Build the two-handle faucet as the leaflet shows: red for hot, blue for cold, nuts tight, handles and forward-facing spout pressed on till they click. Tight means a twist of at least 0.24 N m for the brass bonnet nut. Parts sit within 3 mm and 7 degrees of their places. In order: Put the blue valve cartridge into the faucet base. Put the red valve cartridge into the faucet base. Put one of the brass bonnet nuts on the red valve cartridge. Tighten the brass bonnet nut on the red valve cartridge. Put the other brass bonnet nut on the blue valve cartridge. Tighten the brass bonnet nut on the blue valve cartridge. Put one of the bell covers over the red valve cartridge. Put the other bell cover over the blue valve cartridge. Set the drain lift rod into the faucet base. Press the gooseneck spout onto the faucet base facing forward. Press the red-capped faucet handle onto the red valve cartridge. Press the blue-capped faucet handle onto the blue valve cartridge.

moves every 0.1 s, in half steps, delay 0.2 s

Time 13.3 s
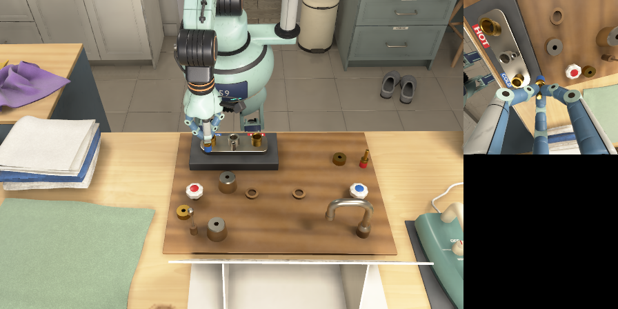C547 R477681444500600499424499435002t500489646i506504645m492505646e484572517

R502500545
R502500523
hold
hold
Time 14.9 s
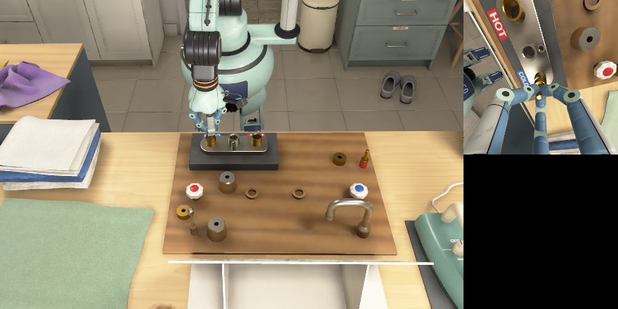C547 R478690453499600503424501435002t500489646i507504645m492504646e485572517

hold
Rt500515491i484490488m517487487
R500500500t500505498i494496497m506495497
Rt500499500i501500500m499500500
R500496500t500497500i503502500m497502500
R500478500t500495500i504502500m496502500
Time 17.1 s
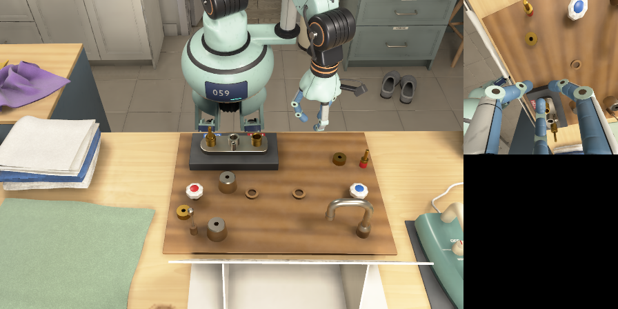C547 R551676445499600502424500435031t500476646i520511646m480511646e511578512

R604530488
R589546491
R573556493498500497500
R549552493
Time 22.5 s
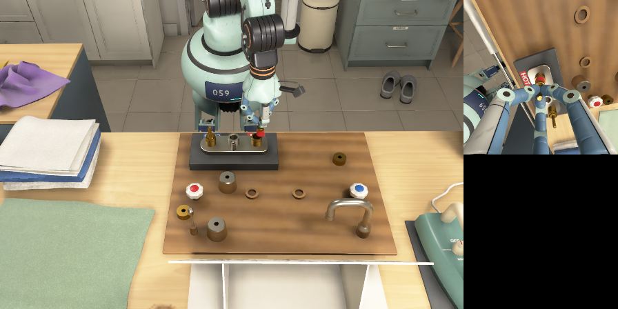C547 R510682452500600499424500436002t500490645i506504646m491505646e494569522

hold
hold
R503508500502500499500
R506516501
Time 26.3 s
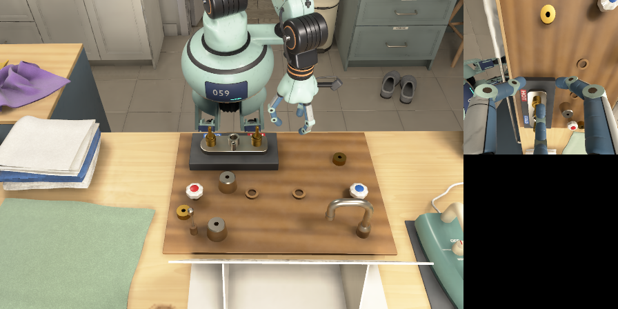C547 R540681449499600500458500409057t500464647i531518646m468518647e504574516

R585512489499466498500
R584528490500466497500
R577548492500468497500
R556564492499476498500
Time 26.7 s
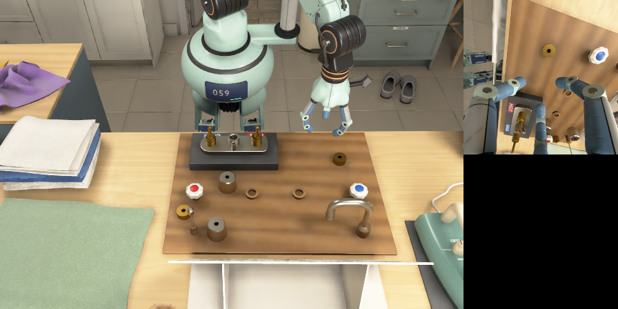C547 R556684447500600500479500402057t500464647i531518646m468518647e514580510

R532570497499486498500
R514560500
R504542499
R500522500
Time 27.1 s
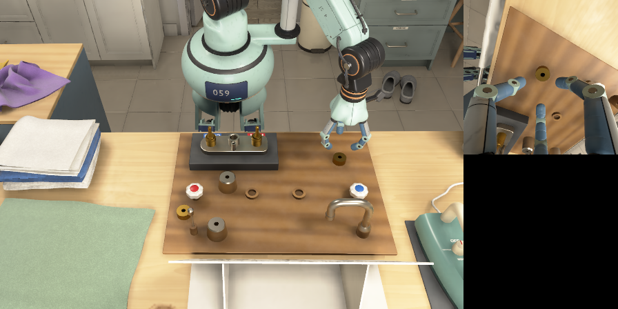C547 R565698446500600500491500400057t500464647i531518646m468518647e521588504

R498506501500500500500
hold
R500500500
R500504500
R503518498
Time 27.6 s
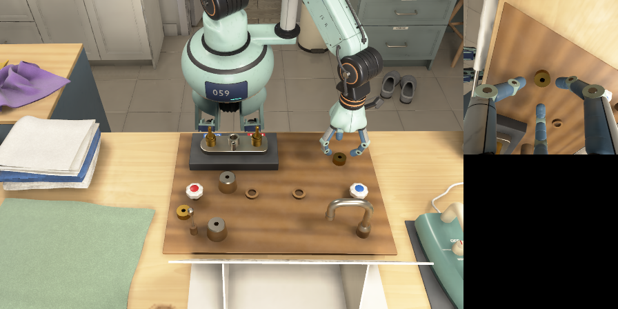C547 R565700446500600500491500400057t500464647i531518646m468518647e522589504

R507532495
R508540497
R504540499
R502534499
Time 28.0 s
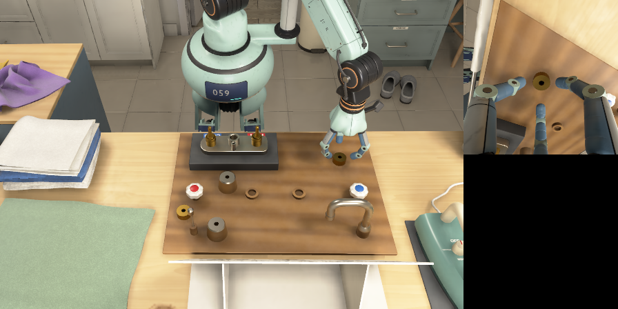C547 R566705445500600500491500400057t500464647i531518646m468518647e524593501

R500524500
R500518500
R500512500
Ri501500501
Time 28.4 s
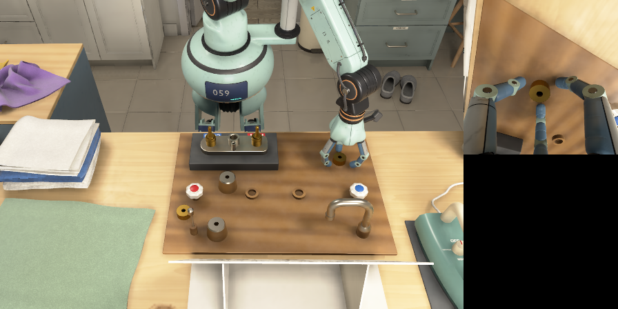C547 R566712445500600500491500400056t500464647i531518646m468518647e525595499

hold
hold
R500504500t500513500i491495501m510495500
R500498500
R498496501t500513500i490494500m511494500
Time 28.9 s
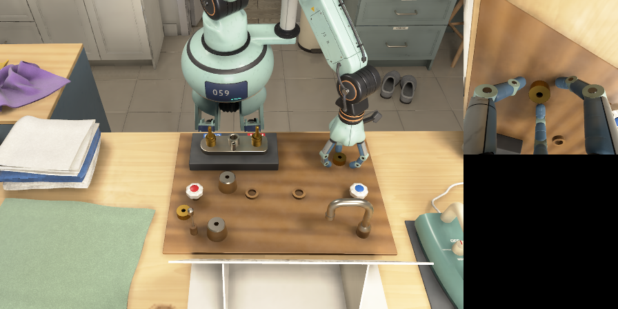C547 R566712445500600499491499400053t500466647i530518647m470517647e525595499

R498494501i495497500m505497500
R496478501500498500500t500502500i495497500m504497500
R491460501500494500500t500504498i495497498m505497498
R480438502500488500500t500511495i487492494m513493494
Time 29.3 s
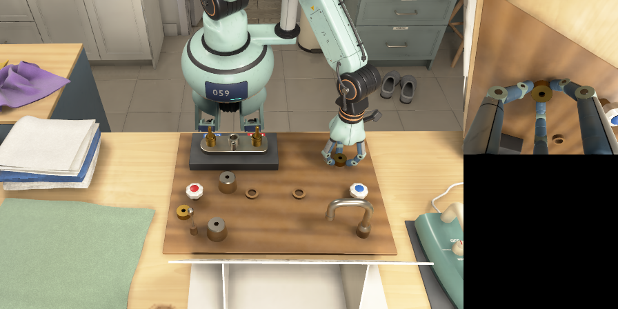C547 R566709445500600500492500400033t500478647i522513647m478512647e524594500

R466422504500482500500t500517492i480489489m520489489
R457412506500478500500t500517492i479488488m521489488
R451410507501476502500t500517492i479488488m521488488
R444420508501470502500
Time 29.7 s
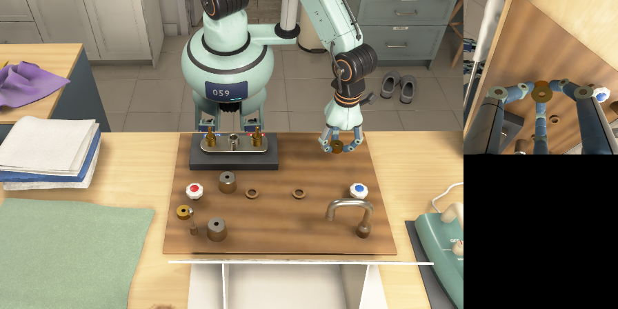C547 R559693446501600499504499400029t500480646i521512646m480512646e517584507

R437434508503466500500
R433454508503464500500
R431472510500464500500
R431486510500464500500
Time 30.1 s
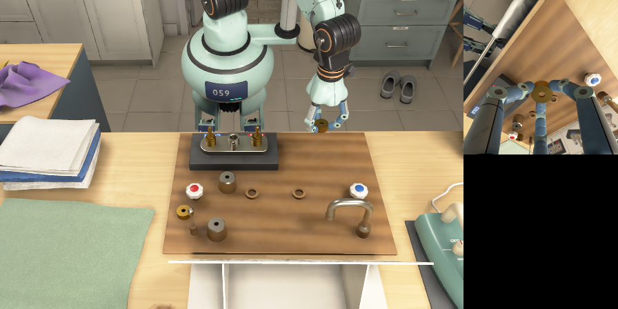C547 R546679448500600500529500404029t500480646i521511646m480511646e508575515

R433494508501464502500
R433502508501464502500
R433506508501464502500
R431508510500464500500
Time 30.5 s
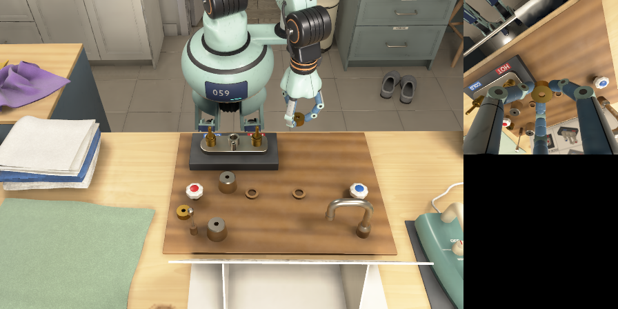C547 R531677450500600500554499416029t500480646i521511646m480511646e501571519

R431512510500464500500
R438514509501468502500
R444514508501470502500
R457512506500476500500
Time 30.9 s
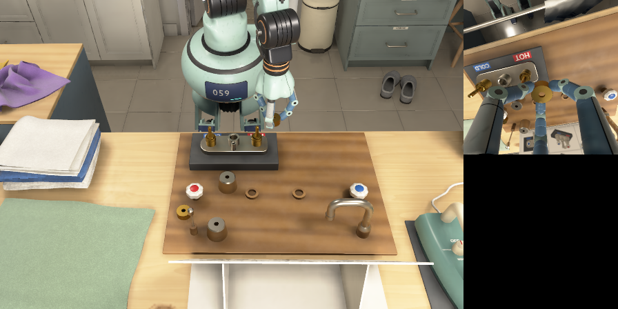C547 R516680452500600500574500433029t500480646i521511646m480511646e496569522

R471510504500484500500i478489488m521489489
R485504503
hold
hold
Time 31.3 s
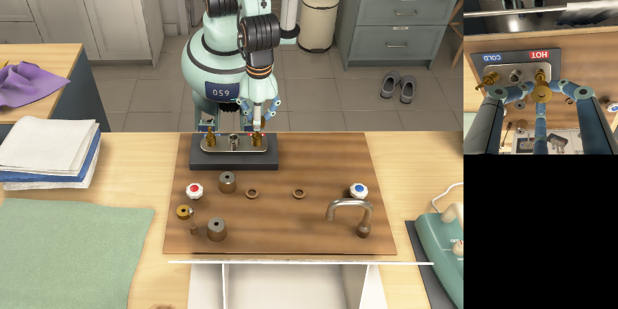C547 R509682453500600500582500443029t500480646i520512646m480511646e494569522

hold
R500516500
R500530500
R500528500
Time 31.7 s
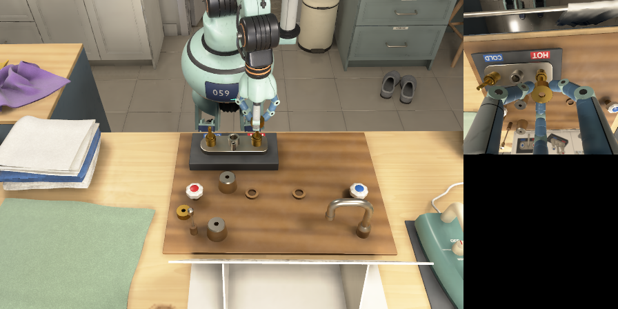C547 R509683453500600500582500443029t500480646i520512646m480511646e494569521

R500520500
R500516500
R500518503
R498522501
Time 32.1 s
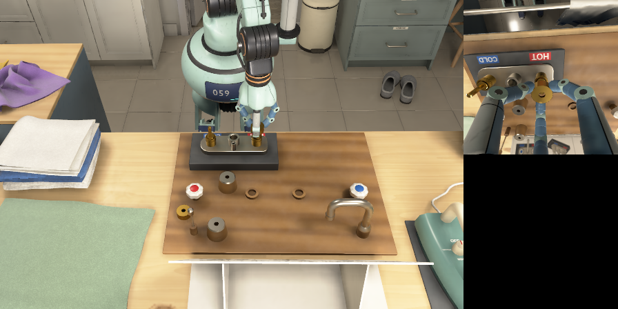C547 R509688453500600500582500443029t500480646i520512646m480511646e494571519

R500524500
R500520500
R500514500
R500510500
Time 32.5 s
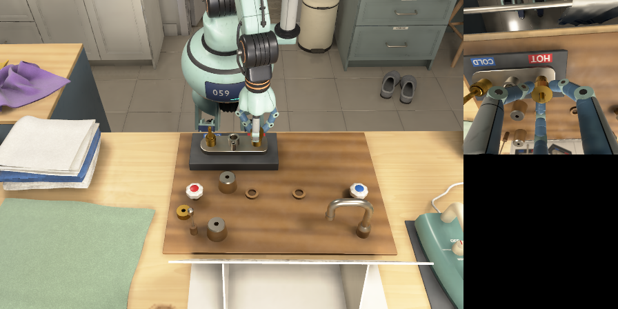C547 R509693453500600500582500443029t500480646i520512646m480511646e495572516

R500508500
R500506500
hold
R502502499
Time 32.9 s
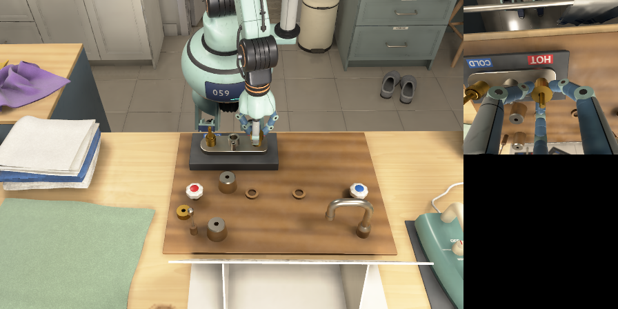C547 R509695453500600500582500443029t500480646i520512646m480511646e495573515

hold
R502502499500506500500
R502502499500544500500
R503502500498586501500
R503502500498606501500
R503502498500610500500
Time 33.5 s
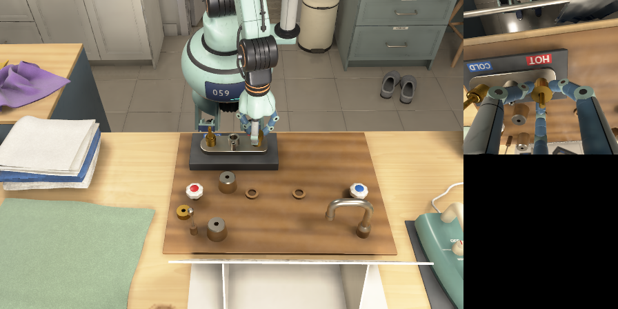C547 R509695453500600500560500420029t500480646i520511646m480512646e495573515

R503502498500610500500
R503502498500610503500
R503502498500610503500
R502502496500610500500
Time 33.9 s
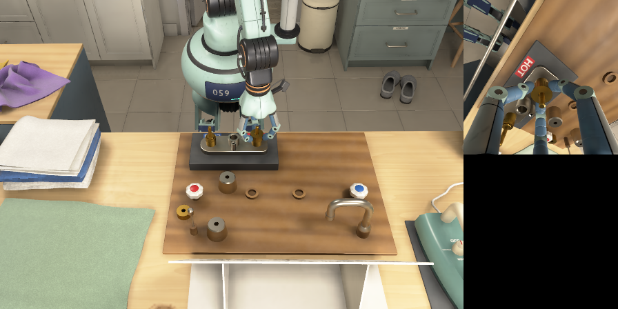C547 R509695454500600500493500400029t500479646i520511646m480511646e495573515

R502502496500610500500
R502502496498610501500
R501502494498610501500
R499502496498610501500
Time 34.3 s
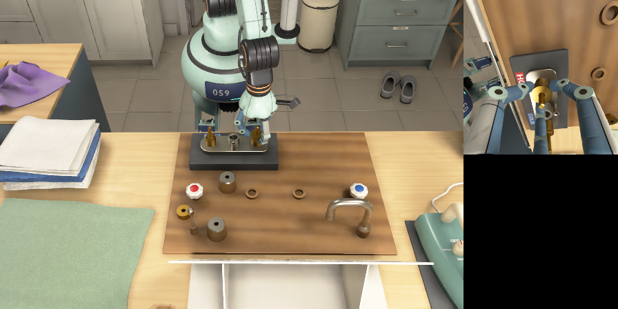C547 R510695453500600500422500437029t500480646i520511646m479511646e495573515

R499502496498610501500
R499502496498610501500i479490489m522490489
R499502496500610500500
R498502497501610502500
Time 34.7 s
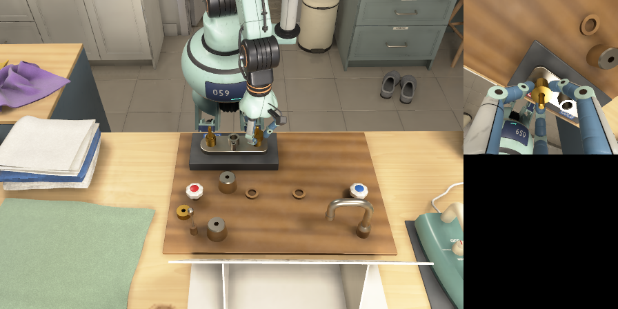C547 R510695453500600500401500514029t500480646i520512646m479511646e495573515

R498502497500610503500
R498502497500602503500
R496502498500564500500
R497502500500524500500
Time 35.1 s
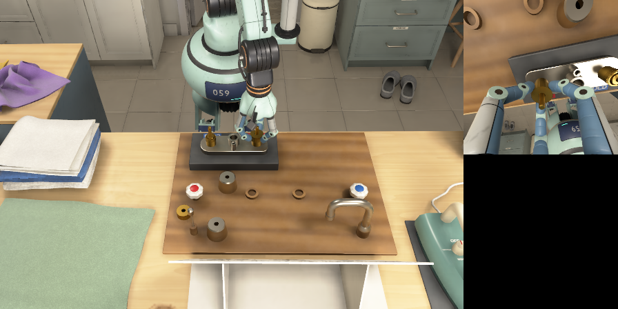C547 R510695453500600500442500582029t500480646i520512646m479512646e495573514

hold
hold
Rt500511495i483492492m517492492
Rt500504499i494497498m506497498
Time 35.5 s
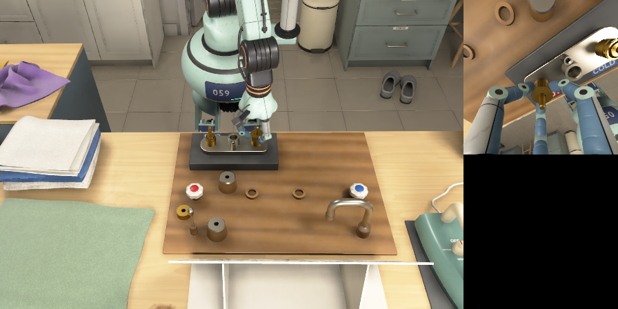C547 R510695452500600500459500591031t500479646i521513646m478513647e495573514

Rt500499500i501500500m499500500
Rt500497500i503501500m498501500
Rt500495500i504502500m496502500
Rt500487500i510506500m492505500
Rt500489500i507504500m492505500
Rt500493500i504502500m496502500
hold
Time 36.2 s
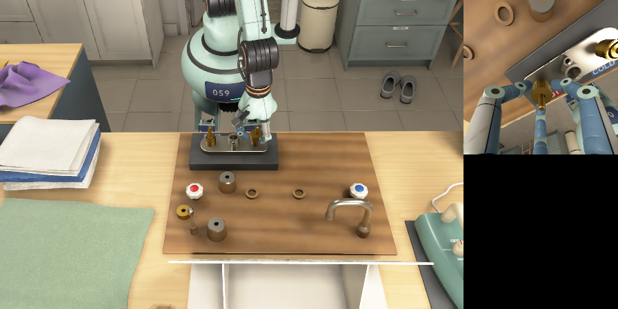C547 R509695452500600500459500591050t500468646i528517646m471517647e495573514

hold
R500500500500492500500m501500500
R500500500500456500500m501500500
R501498502500418500500
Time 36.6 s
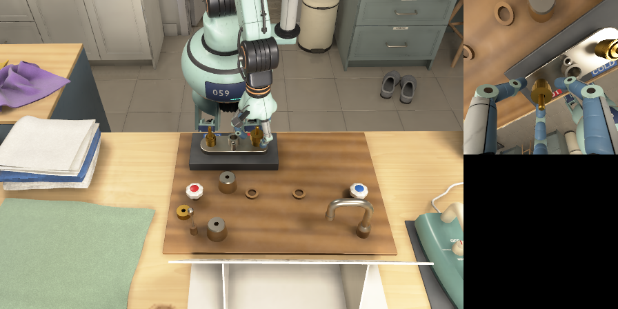C547 R509695452500600500457500590052t500466646i529517646m470517647e495573514

R500498503500400497500
R500498503500396497500
R500500500500396500500
R500500500500396500500
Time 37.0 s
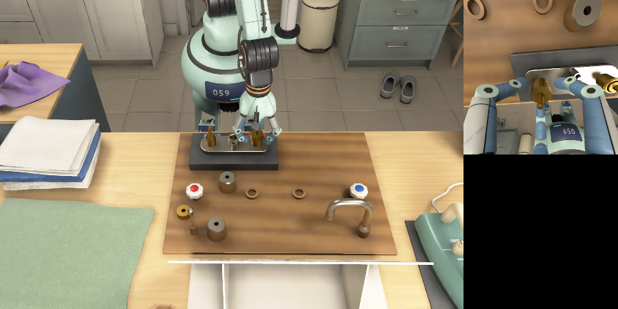C547 R509695453500600500409500542052t500466646i529517646m470517647e495573515

R500500500502396499500
R500500500500396497500
R500500500500396497500
R500500500500396500500
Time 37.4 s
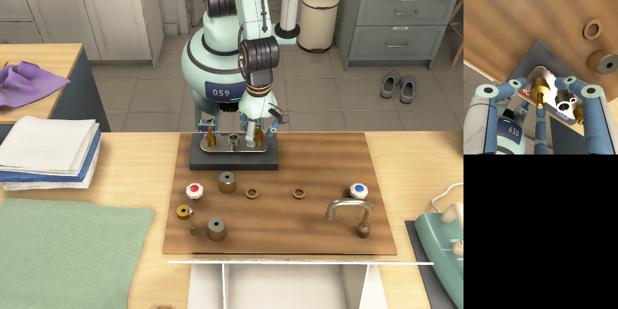C547 R509695453500600500406500465052t500466646i529517646m471517647e495573515

R500500500500396500500
R500500500502394499500
R499500498502396499500
R500500500500398497500
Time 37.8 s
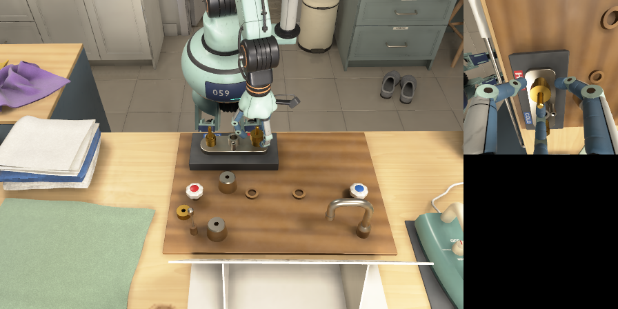C547 R509695453500600500459500409052t500466646i529517646m471517647e495573515

R500500500500396497500
R500500500500394500500
R500500500500396500500
R500500500500396500500
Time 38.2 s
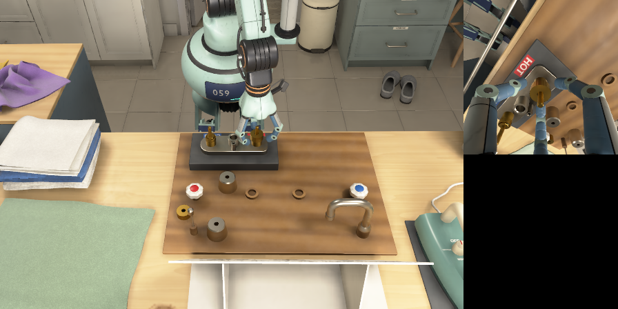C547 R509695453500600500535500406052t500466646i529517646m471517647e495573515

R500500500502394499500
R500500500502396499500
R500500500499398498500
R500500500499396498500
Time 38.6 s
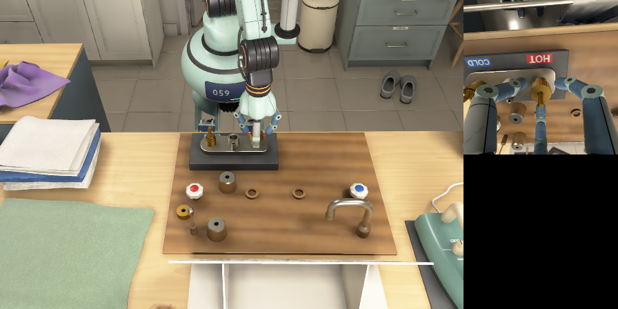C547 R509695453500600500591500459052t500466646i529517646m471517647e495573514

R500500500502396499500
R500500500502396499500
R500500500500396500500
R500500500499396498500
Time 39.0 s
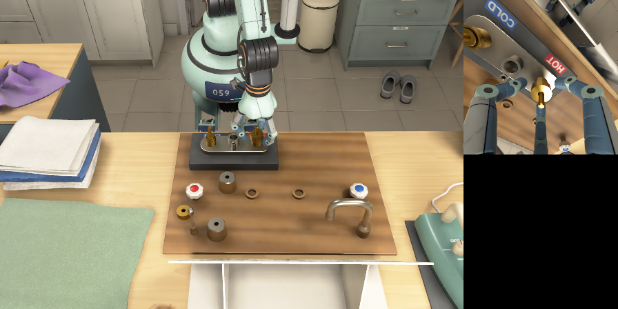C547 R509695453500600500590500544052t500466646i529517646m471517647e495573514

R500500500499394498500
R500500500500396500500
R500500500500396500500
R500500500502402499500
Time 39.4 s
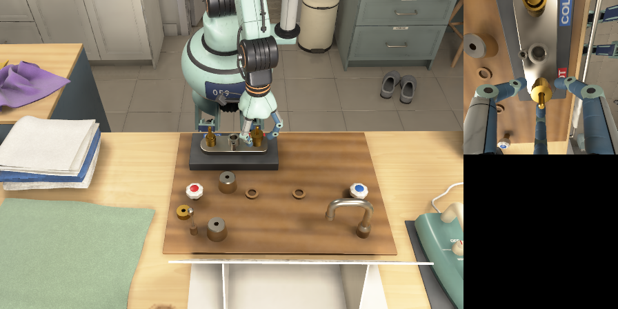C547 R509695453500600500541500591052t500466646i529517646m471517647e495573515

R500500500502440499500
R500500500500480500500
hold
hold
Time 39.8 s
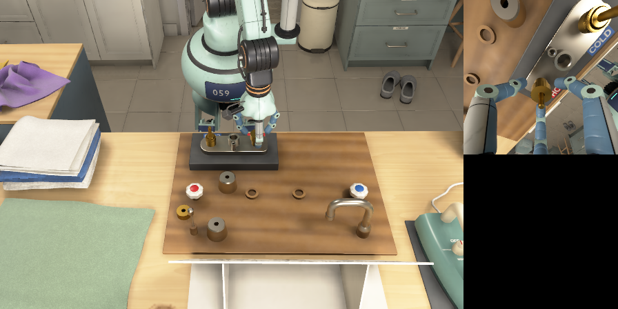C547 R509695453500600500495500600052t500466646i529517646m471517647e495573514

Rt500512500i491494500m510494500
hold
Rt500511500i490494500m510494500
Rt500504499i495497499m506496498
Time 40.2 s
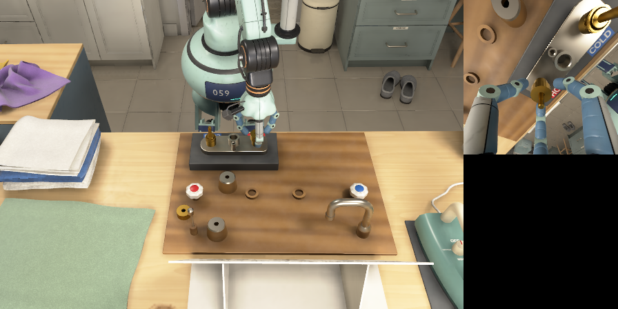C547 R509695453500600500496500600037t500475647i523513646m477513647e495573514

Rt500508496i489494495m512493494
Rt500511494i485492492m516491491
R500500500500522500500t500511495i486492493
R500500500500564500500m515492493
R500500500498594501500
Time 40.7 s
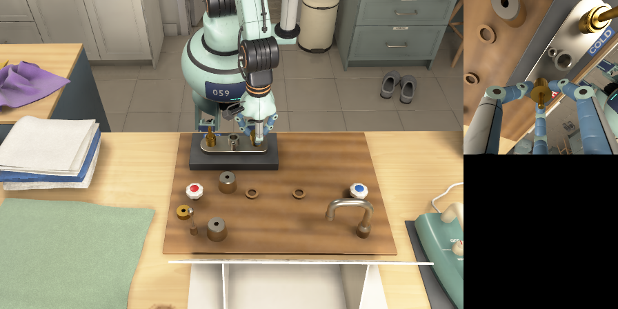C547 R509695453500600500502500600030t500478646i521511646m480512646e495573514

R500500500498604501500i485493493m515491493
R500500500500606500500t500513494i482492491m517489491
R500500500500604500500t500515494i480491490m519488490
R500500500501604502500t500515493i479491489m520487489
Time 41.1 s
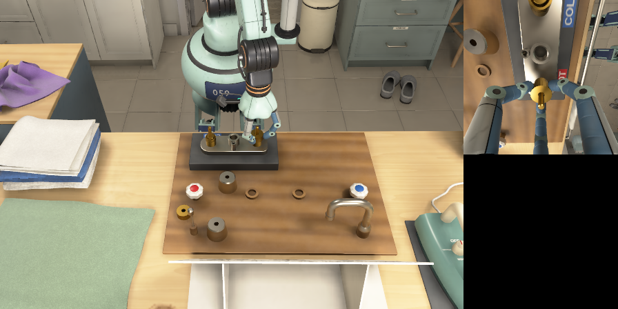C547 R509695453500600500569500572030t500478646i521510646m480512646e495573515

R502500499501604502500
R502500499500604503500
R500500500498604501500
R500500500498604501500
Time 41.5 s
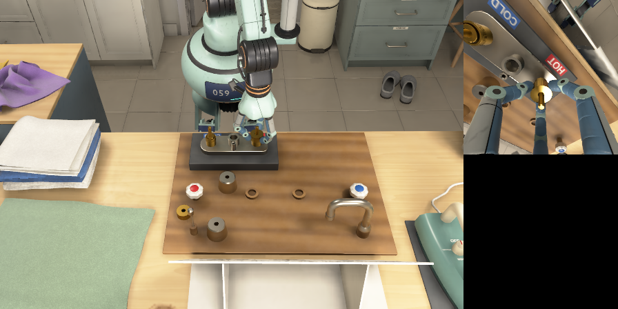C547 R509695453500600500600500502029t500478646i521510646m481511646e495573514

R502500499500604500500
R500500497500604500500
R500500497500606500500
R500500497501604502500
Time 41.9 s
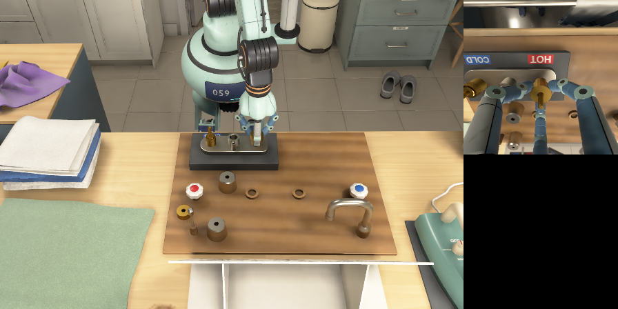C547 R509696453500600500572500431029t500478646i521510645m480511646e495573514

R500500497500604503500
R502500499498604501500
R500500500498606501500
R499500498500606500500
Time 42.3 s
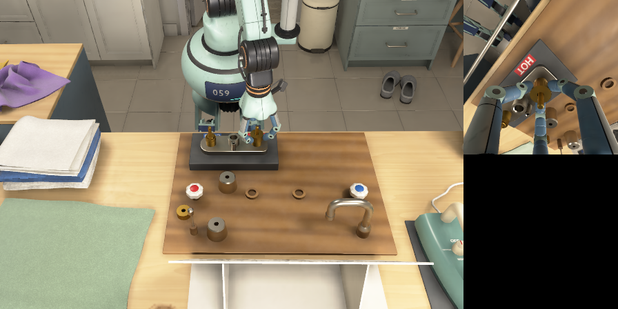C547 R509696453500600500503500400029t500477646i520510645m480510646e495573514

R500500497500604500500
R499500498498604501500
R499500498500604503500i480492490m520489489
R500500497501604502500
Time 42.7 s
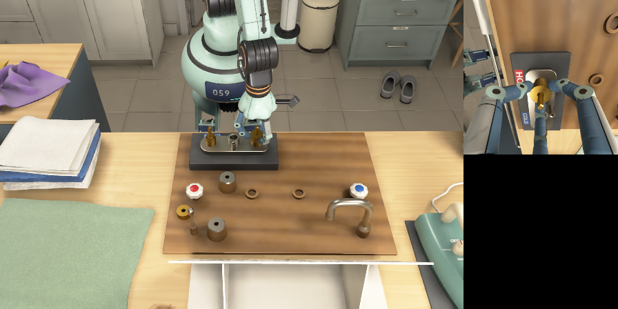C547 R509696453500600500431500428029t500477646i520510645m480510646e495573514

R500500497500604500500
R499500498498604501500
R500500500498606501500
R500500500498604501500
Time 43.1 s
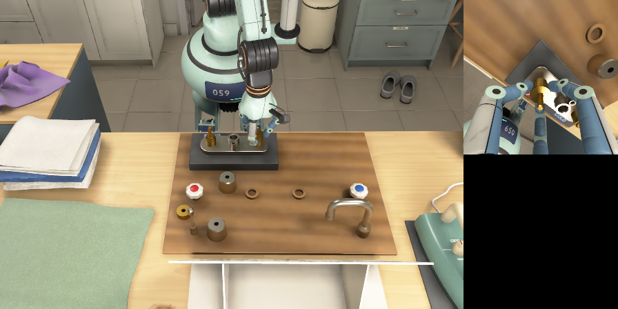C547 R509696453500600500400500498029t500477646i519511645m479510646e495573514

R499500498500604503500
R499500498501606502500
R500500500500604500500
R500500500498580501500
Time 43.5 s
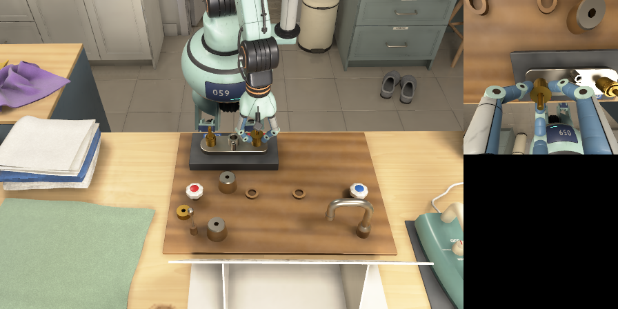C547 R509696453500600500429500570029t500478646i519511645m479511646e495573514

R500500500500538500500
R500500500500510500500t500513495i484492493m518491491
Rt500510496i487494494m515493493
hold
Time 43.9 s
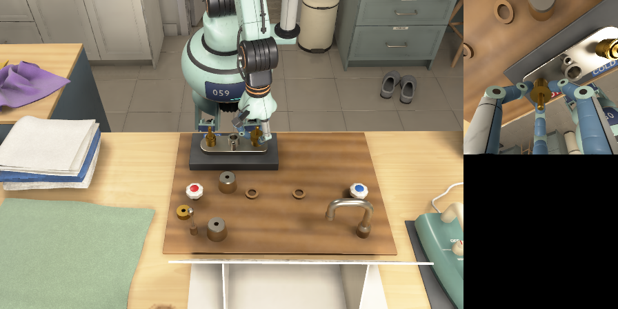C547 R509696453500600500459500591029t500478646i520511645m480511646e495573514

Rt500505498i493497497m508496497
Rt500500499i499500500m500499500
Rt500498500i501501500m498501500
Rt500496500i503502500m497502500
Rt500491500i508505500m492505500
Rt500491501i508505501
Ri505503501
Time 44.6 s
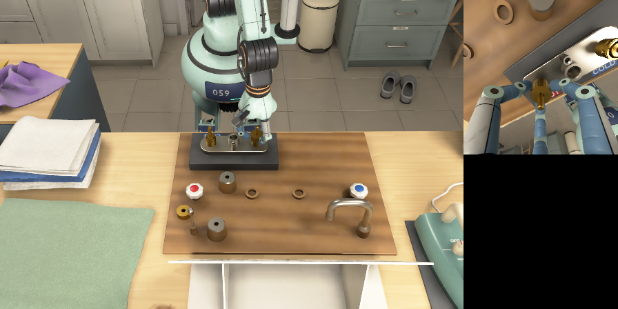C547 R509696453500600500458500591040t500472646i524514646m475514647e495573514

hold
R500498500500476500500m500501500
R500498500500434500500
R500498500500406500500
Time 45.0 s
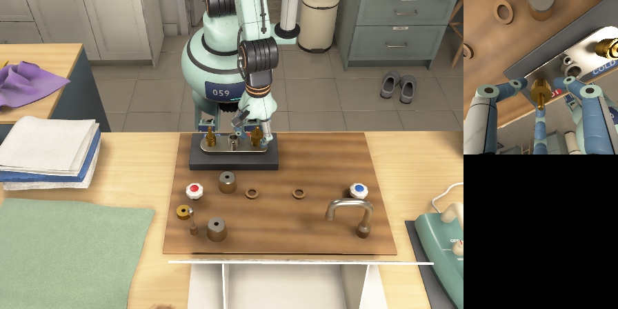C547 R509696453500600500452500588051t500466647i529516647m470517647e495573514

R500500500502398499500
R500500500502396499500
R499500498500396497500
R500500500499396498500
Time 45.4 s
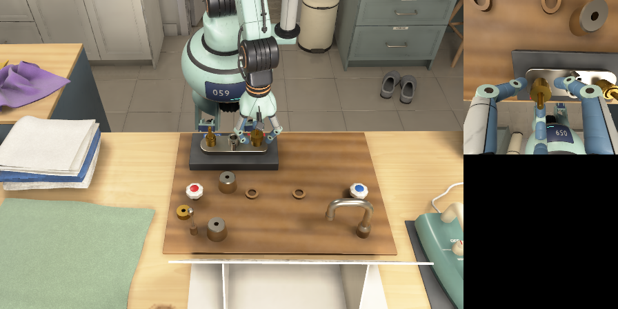C547 R509696453500600500405500533051t500466647i529517647m471517647e495573514

R500500500500396500500
R500500500502396499500
R500500500502396499500
R500500500499396498500
